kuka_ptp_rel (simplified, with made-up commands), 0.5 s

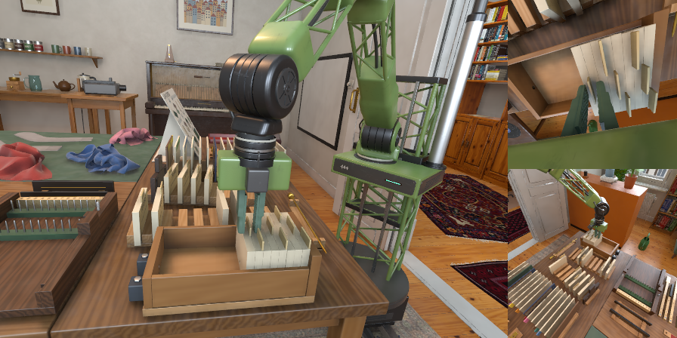R joints -12 47 84 0 50 -46, 954 188 93, 0 0 -100, -85 53 0, 16. Torso joints 577. Base. Camera 1241 492 346, -65 -69 -31, -74 67 7

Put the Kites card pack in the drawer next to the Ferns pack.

PTP_REL {A1 1.52, A2 -1.91, A3 1.27, A4 0.02, A5 0.61, A6 -1.29}
GRIP(16.0)
